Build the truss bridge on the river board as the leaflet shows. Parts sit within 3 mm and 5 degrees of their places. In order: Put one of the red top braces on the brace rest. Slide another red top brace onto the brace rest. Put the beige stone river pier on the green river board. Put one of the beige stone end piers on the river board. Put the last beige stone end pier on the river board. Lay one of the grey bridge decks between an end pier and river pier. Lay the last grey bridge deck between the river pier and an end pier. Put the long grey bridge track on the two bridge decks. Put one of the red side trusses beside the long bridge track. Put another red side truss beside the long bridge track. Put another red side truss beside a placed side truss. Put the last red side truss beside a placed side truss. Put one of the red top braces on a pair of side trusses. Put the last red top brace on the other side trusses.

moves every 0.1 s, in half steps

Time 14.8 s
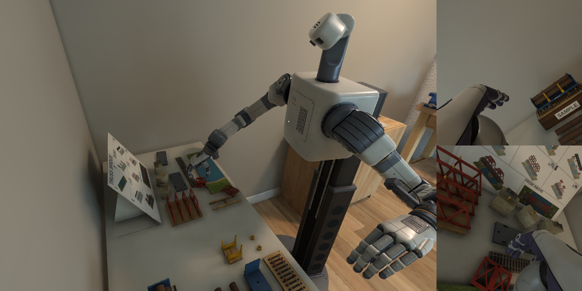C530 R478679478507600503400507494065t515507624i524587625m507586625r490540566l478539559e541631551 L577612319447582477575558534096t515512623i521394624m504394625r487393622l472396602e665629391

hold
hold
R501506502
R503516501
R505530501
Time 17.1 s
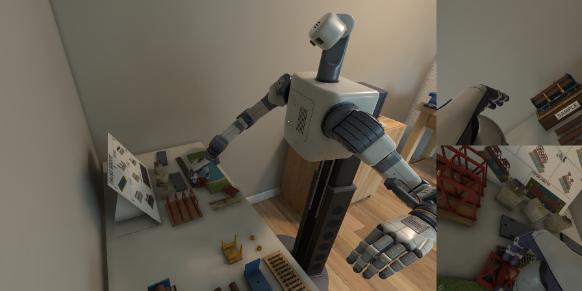C530 R480686478507600503400507494040t515518625i524571625m507574626r490540566l478539559e543633551 L577612319447582477574558534096t515512623i521394624m504394625r487393622l472396602e665629391

Rt500500499i500495500
Ri500494500
Rt500505499i499497499m500497499r500500499
Rt501511499i499496499m499494499r500500497l501501498
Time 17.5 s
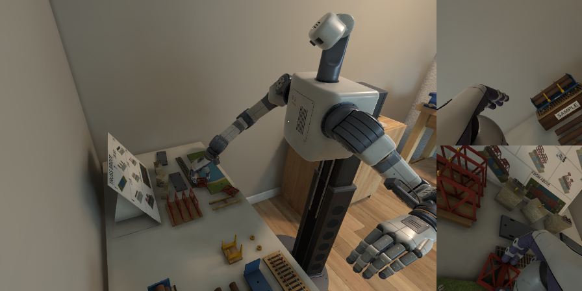C530 R479686478507600503400507494039t515517624i524569626m507573625r490540566l478539559e543633551 L577612319447582477574558534096t515512623i521394624m504394625r487393622l472396602e665629391

Rt501516498i499494498m499493498
Rr500500497l501501497
Rr500500497
Rl500500498
Rr500500497l500500498
hold
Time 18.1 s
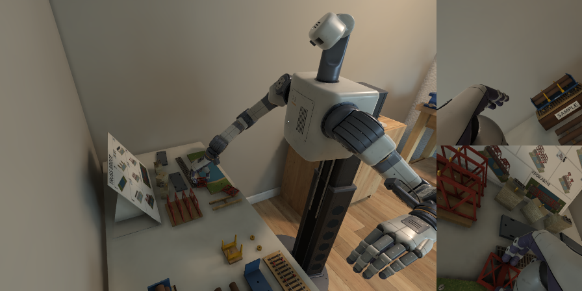C530 R480686478507600503400507494039t514518624i524570626m506573625r490540560l479540554e543633551 L577612319447582477574558534096t515512623i521394624m504394625r487393622l472396602e665629391

Rr500500497l500501498
R500496500
R500490500r500501497l500501498
R501480497
R506474490498496501500
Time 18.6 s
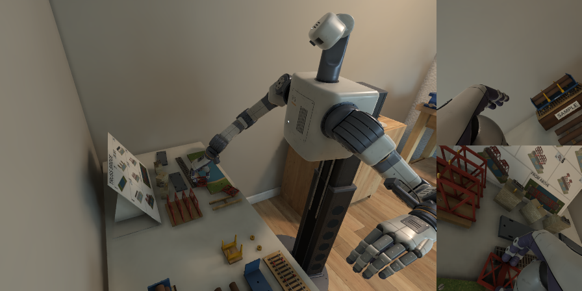C530 R480685478507600503400507494038t514518624i524570626m506572625r491541557l478541552e543633551 L577612319447582477574558534096t515512623i521394624m504394625r487393622l472396602e665629391

R520470466498490501500r499501499l500501499
R534472439498484504500e488508479
R547482413498480504500e486518464
R554490402496476505500r500501499
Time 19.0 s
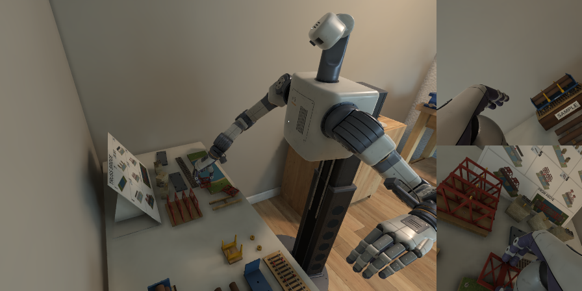C530 R486680468504600502401505484038t514518624i524570626m506572625r490542556l478542551e541635547 L577612319447582477574558534096t515512623i521394624m504394625r487393622l472396602e665629391

R559498397496474505500
R558506400497474506500
R552516410499476505500
R542522425498480504500
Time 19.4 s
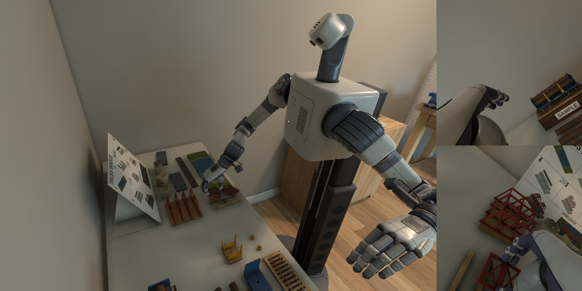C530 R497680448500600501406501467038t514518624i524570626m506572625r490542556l478542551e541641536 L577612319447582477575558534096t515512623i521394624m504394625r487393622l472396602e665629391

R526524453498488501500e500514472
R512522477498494501500e500506488
R503514494
hold
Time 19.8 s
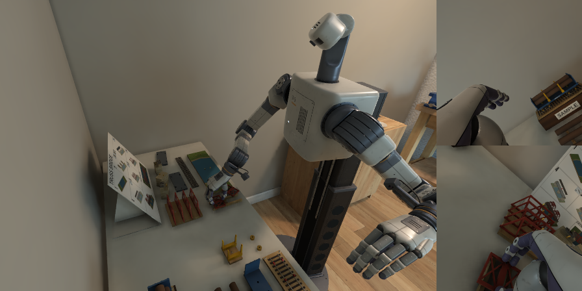C530 R500685441499600500408500461038t514518624i524570626m506572625r490542556l478542551e541643532 L577612319447582477574558534096t515512623i521394624m504394625r487393622l472396602e665629390

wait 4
R498500501
hold
hold
hold
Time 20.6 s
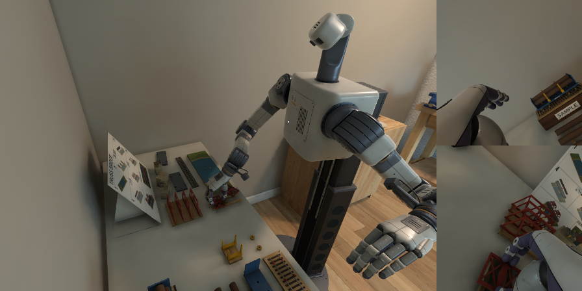C530 R500685441499600500408499461038t514518624i524570626m506572625r490542556l478542551e541643532 L577612319447582477574558534096t515512623i521394624m504394625r487393622l472396602e665629390

R500502500
R500504500497502499500
R501508502
R499510503
R500508500
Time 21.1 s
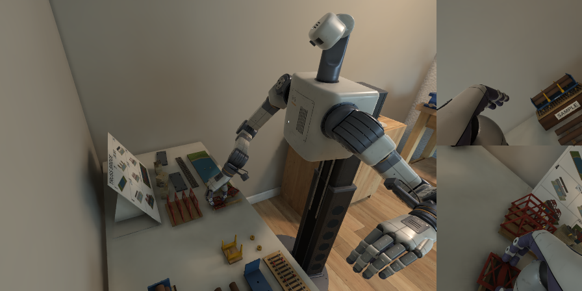C530 R500686441500600499407499462038t514518624i524570626m506572625r490542556l478542551e542643533 L577612319447582477574558534096t515512623i521394624m504394625r487393622l472396602e665629390

R500504500
R500500500
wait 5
Rt502513498i499494499m500496499
Rt501504500i499504500m500504500r500499502l501499502
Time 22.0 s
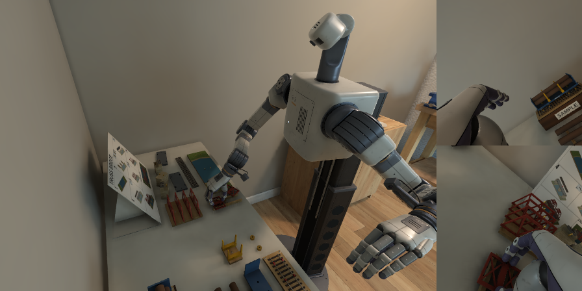C530 R500686441500600499407499462038t514518624i524570626m506572625r490542556l478542551e542643533 L577612319447582477574558534096t515512623i521394624m504394625r487393622l472396602e665629390

Rt501488501i500518501m500516501r500498506l501499503
Rt501479500i501524500m500523500l501497506
Rt501476499i500522499l501498506
Rt501484498i500511498r500500502
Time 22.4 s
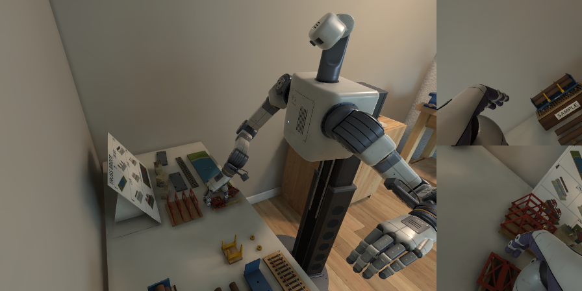C530 R500686441500600499407499462069t515506625i524589626m506590626r490540561l479540556e542643533 L577612319447582477574558534096t515512623i521394624m504394625r487393622l472396602e665629390

Rt500495499i499503499r500500502l500500502
Rr500500502l500500502
Rt500502501r500500502
Rr500500502
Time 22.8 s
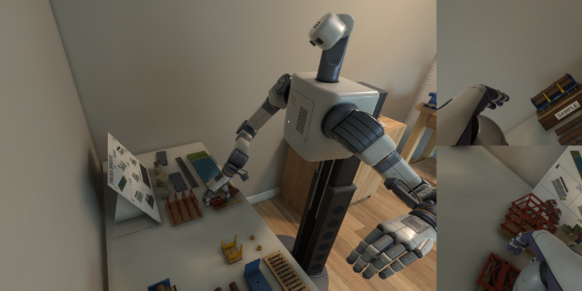C530 R500686441500600499407499462084t515497624i524596625m506596625r490540564l479539560e542644533 L577612319447582477574558534096t515512623i521394624m504394625r487393622l472396602e665629390

R500498500r500500502
R501488502
R503480505500496500500
R513476518500488500500
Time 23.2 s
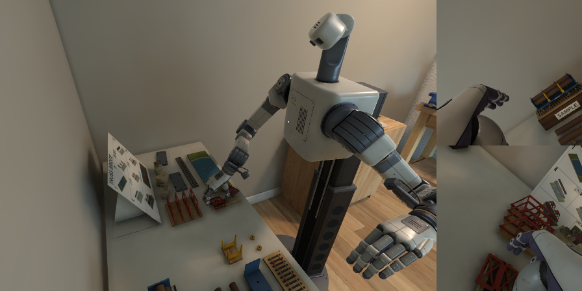C530 R500684441500600498408499461083t515498625i524595625m506596625r490540566l479539560e542643533 L577612319447582477574558534096t515512623i521394624m504394625r487393622l472396602e665629390

R523476533502480499500
R534478547500472500500 L501500502
R541482555500464500500
R543488559501462497500
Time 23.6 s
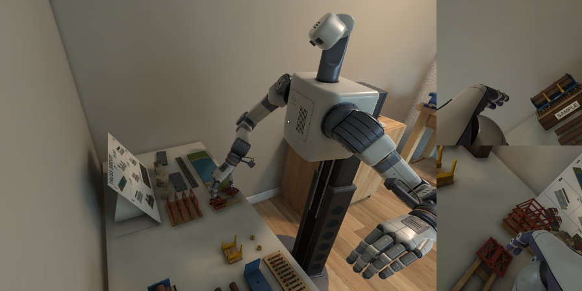C530 R506680450500600499416499445083t515498625i524595625m506596625r490540566l479539560e543637546 L577612319447582477574558534096t515512623i521394624m504394625r487393622l472396602e665629391

R542490557501462497500
R540494553500466500500
R536498546500470500500
R525504532499480498500
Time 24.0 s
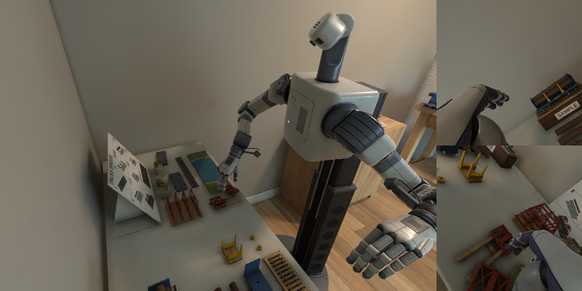C530 R515678461500600499432500427083t515498625i524595625m506596625r490540566l479539560e546626561 L577612319447582477574558534096t515512623i521394624m504394625r487393622l472396602e665629391

R514508520501488497500
R505506509
R501502502500498500500
R500500500
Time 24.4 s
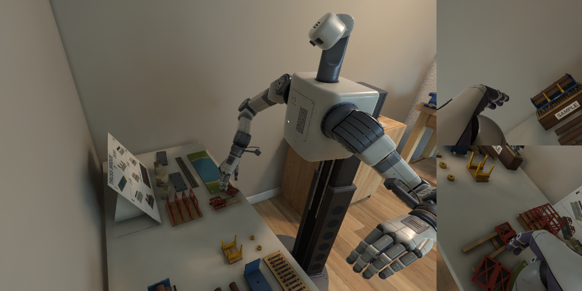C530 R516679463501600499436500423083t515498625i524595625m506596625r490540566l479539560e547623564 L577612319447582477574558534096t515512623i521394624m504394625r487393622l472396602e665629391

hold
Rt500501500i500496500m500498500
R500508500t500504500i500494500m500495500
R500516500i500494500
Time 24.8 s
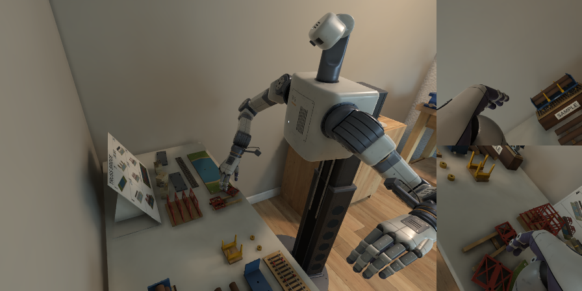C530 R516680463501600499436500423077t515500625i524591625m506593625r490540566l479539560e547623564 L577612319447582477574558534096t515512623i521394624m504394625r487393622l472396602e665629391

R502530499t500504500i500494500m500495500
R501540502501500502500t499503499i500494500m500495500
R501540502t499503499i500494500m500495500
R502528499t500504500i500494500m500495500
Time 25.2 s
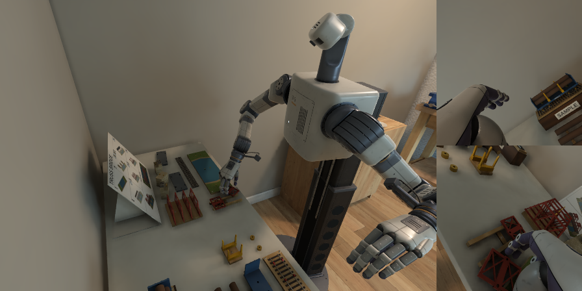C530 R517687463500600500436500423066t515504624i524584625m506587625r490540566l479539560e549625563 L577612319447582477574558534096t515512623i521394624m504394625r487393622l472396602e665629391

R501516497t500506500i500494500m500495500
Rt500506500i500495500m500495500
Rt500505500i500495500m500495500
Rt500505500i500495500m500495500
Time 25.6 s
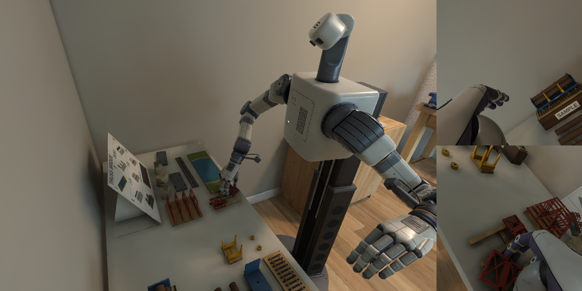C530 R517689463500600500436500423055t515510624i524578625m506581625r490540566l479539560e549626562 L577612319447582477574558534096t515512623i521394624m504394625r487393622l472396602e665629391

Rt500500501i500501500m500495500
Ri500501500m500495500
Rm500495500
Rt500499500m501495500
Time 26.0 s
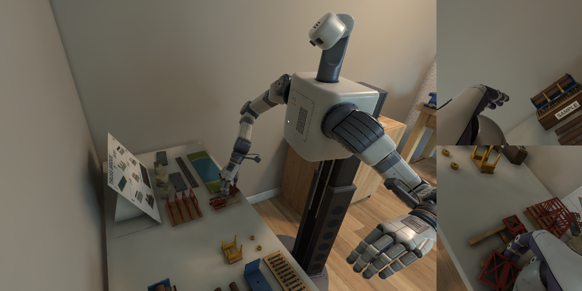C530 R517689463500600500436500423054t515509625i524579625m506576625r490540566l479539560e549626562 L577612319447582477574558534096t515512623i521394624m504394625r487393622l472396602e665629391

Rt500504499i500498500m500499499l500500499
Rt501510499i500496500m500498499r500500498l500500498
Rt501516499i499494500m500497499r500500497l501500497
Rt501513499m500495498
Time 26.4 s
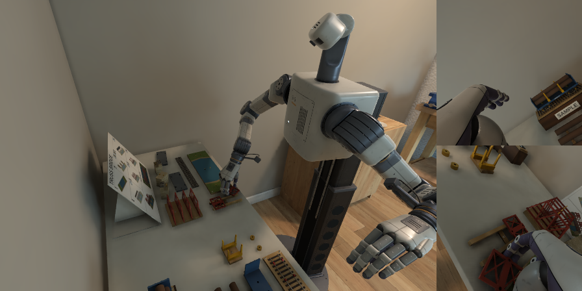C530 R517689463500600500436500423051t515512624i524578625m506576625r490540564l479539558e549626562 L577612319447582477574558534096t515512623i521394624m504394625r487393622l472396602e665629391

Rt500513499i499492499m500491498r500500497l501501497
R500498500i500491499r500500497
R500490500500502500500t500513499l500500498e494494501
R501484497500508500500r500500497l500500498
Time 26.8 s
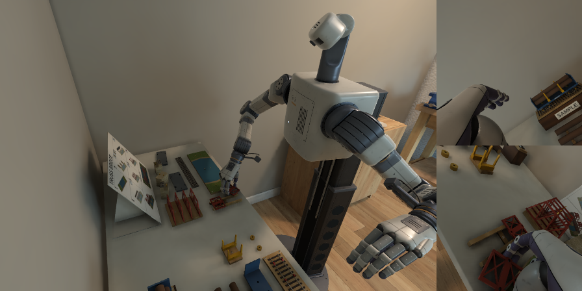C530 R517687463500600500436500424050t515511624i524576625m506575625r490540561l479540555e549626563 L577612319447582477574558534096t515512623i521394624m504394625r487393622l472396602e665629391

R504482486500516500500
R506488474500526500500i499494499m500493499r500501497l500501498
R508494466500534500500
R509502463500538500500r500501498l500501498
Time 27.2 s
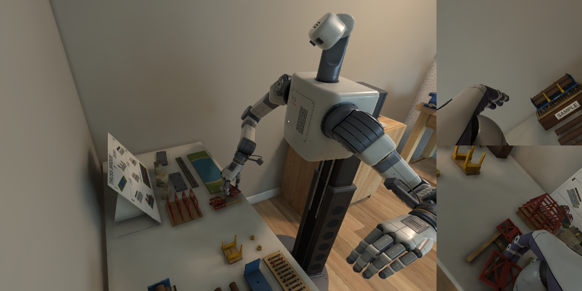C530 R518685458500600500422500437050t515511625i524576625m506575626r490541558l479541553e551632557 L577612319447582477574558534096t515512623i521394624m504394625r487393622l472396602e665629391

R510504462498538501500
R509506467499534503500t501514499r499501498
R507506475501524502500
R505506481500516500500
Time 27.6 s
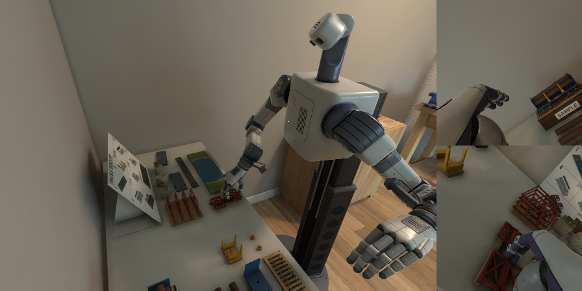C530 R520687452499600499411499455050t515511625i524575625m506575626r490542556l478541552e556642547 L577612319447582477574558534096t515512623i521394624m504394625r487393622l472396602e665629391

R504506486500512500500
R502506492500508500500
hold
hold
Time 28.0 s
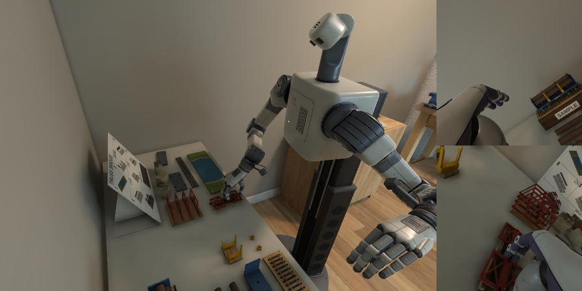C530 R520687451499600499409499459050t515511625i524576625m506575625r490542556l478541552e557645544 L577612319447582477574558534096t515512623i521394624m504394625r487393622l472396602e665629391

hold
R502506499
R502510499498500497500
R502512499e495496503
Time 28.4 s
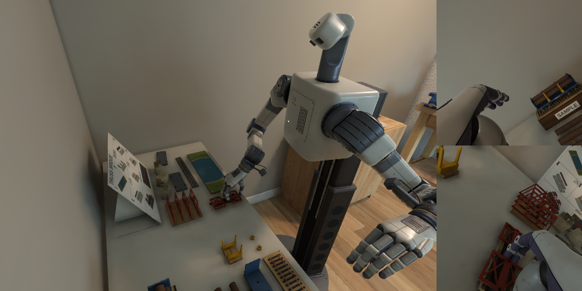C530 R520687450499600498409499460050t515510625i524576625m506574624r490542556l478541552e557645544 L577612319447582477574558534096t515512623i521394624m504394625r487393622l472396602e665629391

R500500500499500498500e498500501
R502498499502498499500t499515498r500501500l500501499e502502499
R502500499 L500500500
hold
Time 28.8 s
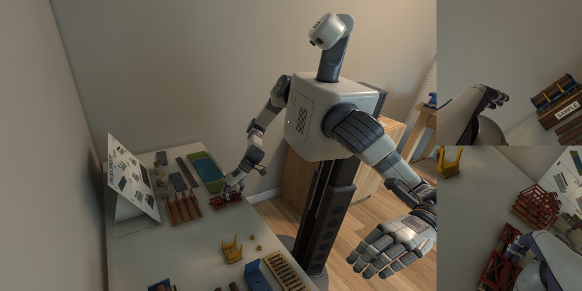C530 R520687450500600499409499459050t514511624i524576625m506575626r490542556l478542551e557645543 L577612319447582477574558534096t515512623i521394624m504394625r487393622l472396602e665629391

hold
hold
R500500500499500498500
R501502497
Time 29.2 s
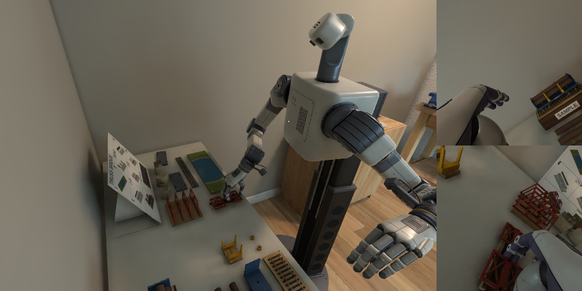C530 R520687450500600499409500459050t514511624i524576625m506576626r490543556l478542551e557645544 L577612319447582477574558534096t515512623i521394624m504394625r487393622l472396602e665629391

R501504495
R502504496
R502506499
R500506500
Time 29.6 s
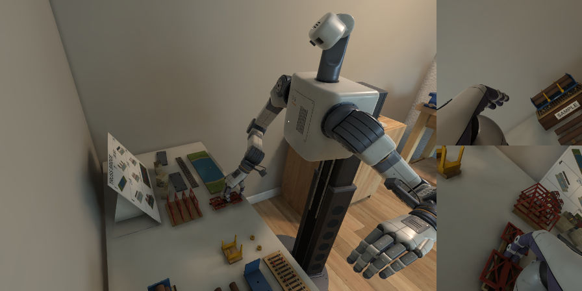C530 R520688450500600499409500459050t514511624i524576625m506576626r490543556l478542551e557645543 L577612319447582477574558534096t515512623i521394624m504394625r487393622l472396602e665629391

R500506500
Rt501514499m499492497
hold
hold
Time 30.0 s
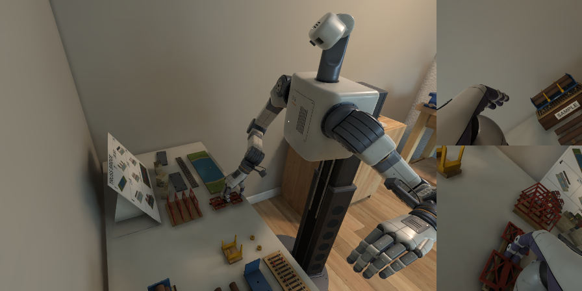C530 R520689450500600498409500459050t514510624i524576625m505575625r490543556l478542551e558645543 L577612319447582477574558534096t515512623i521394624m504394625r487393622l472396602e665629391

hold
Rt501511499i500496499m500495499
Rt500504500i500498500m500498500
Rt500499500i500501500m500501500
Rt500497500i500503500m500503500
Rt500495500i500505500m500505500
Rt500493500i500511500m500513500r500499502l500498503
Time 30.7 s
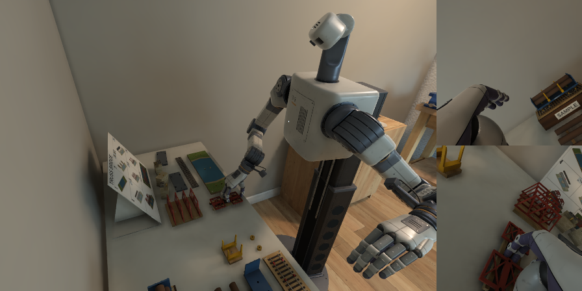C530 R520689450500600499409500459058t515506624i524581625m505579625r490543556l478542551e558645543 L577612319447582477574558534096t515512623i521394624m504394625r487393622l472396602e665629391

Rt500497500i500508500m501510500r500498506l500499503
Rt500501500r500499505l501498506
Rr500499503l501499503
Rr500500502
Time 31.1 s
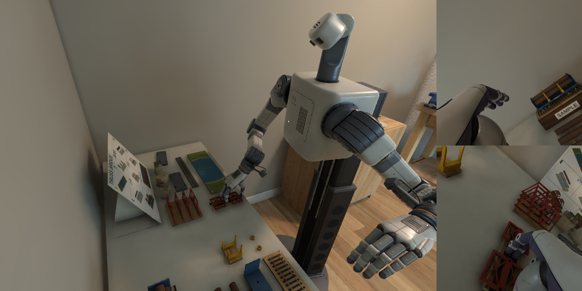C530 R520689450500600499409500459067t515505624i524587625m506587625r490541561l479540556e558645543 L577612319447582477574558534096t515512623i521394624m504394625r487393622l472396602e665629391

R500498500r500500502l500500502
R500488500r500500502
R497478502498500501500r500500502
R480470509497504502500r500500502l500500502
